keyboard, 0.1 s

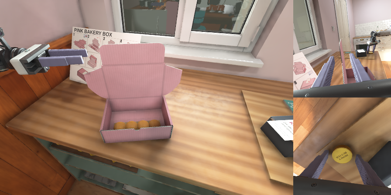R 563 428 126, 27 96 11, -39 0 92, 79. L -213 183 413, 100 0 9, 9 -2 -100, 44. Base. Camera 455, 0 66 75, 100 0 0

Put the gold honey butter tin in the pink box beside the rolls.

R> x34
